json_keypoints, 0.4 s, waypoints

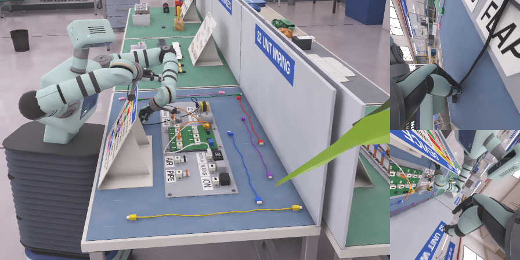R 510 -232 1151, 77 56 -31, -59 80 -4, 20, tips 13 17 104, 13 62 105, 6 37 63. L 328 88 813, -39 -40 -83, 73 -68 -1, 0, tips 11 -37 105, 14 -43 105, 6 -38 53. Base. Camera 907 -1742 1660, -16 89 -42, 99 17 -2
{"right": {"points": [417.4, -298.5, 1187.9, 521.8, -247.8, 1151.7, 498.2, -215.8, 1150.0], "thumb": [13.0, 17.0, 104.4], "index": [12.9, 62.1, 105.2], "middle": [5.6, 36.5, 62.5]}, "left": {"points": [374.8, 137.0, 912.7, 335.8, 81.6, 813.2, 321.2, 95.3, 813.3], "thumb": [11.2, -37.0, 104.6], "index": [14.0, -42.8, 105.3], "middle": [5.5, -37.9, 52.9]}, "base": [0.0, 0.0, 0.000]}

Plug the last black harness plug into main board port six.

{"right": {"points": [417.6, -298.5, 1187.8, 522.0, -247.7, 1151.6, 498.4, -215.9, 1149.8], "thumb": [13.3, 16.7, 104.4], "index": [12.8, 62.4, 105.3], "middle": [5.6, 36.6, 62.6]}, "left": {"points": [375.1, 137.1, 912.8, 336.1, 81.7, 813.2, 321.5, 95.4, 813.3], "thumb": [14.7, -51.5, 96.6], "index": [17.0, -28.8, 97.3], "middle": [5.5, -37.4, 54.8]}}
